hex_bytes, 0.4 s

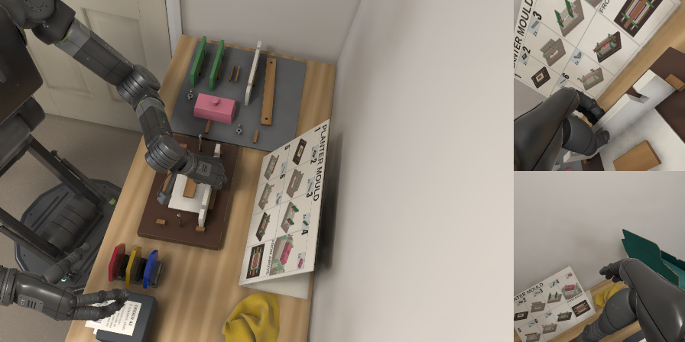R -203 766 202, 65 48 59, 68 -3 -73, 96, tips 15 -12 123, 21 106 124, 4 106 125, -13 107 122, -28 104 102. L -29 1061 545, 4 95 31, -99 -1 16, 8, tips 15 -34 124, 24 -57 125, 6 -57 125, -10 -43 56, -22 -41 51. Base. Camera 1151, 9 87 48, 100 -10 0

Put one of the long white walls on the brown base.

8008008008008008000008008008008008008008008008008008008008008008007FE7FA7F3800800800E257F389D82A80B7B18167FC7B1820800800800800800800800800800
